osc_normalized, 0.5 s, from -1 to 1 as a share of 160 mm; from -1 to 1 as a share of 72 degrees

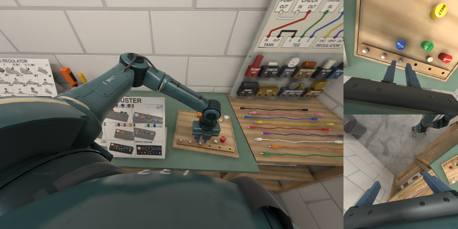R 314 -475 445, 0 0 -100, 0 100 0, 110. L 433 72 64, 0 0 -100, 45 -89 0, 25. Base. Head 31 47. Camera 98 41 575, 58 35 -73, 52 -86 0

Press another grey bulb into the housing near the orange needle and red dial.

[0.000, 0.000, 0.000, 0.000, 0.000, 0.000, -1.00, -0.004, 0.004, -0.129, 0.000, 0.000, 0.000, 0.54, 0.000, 0.000, 0.000, 0.000, 0.000]
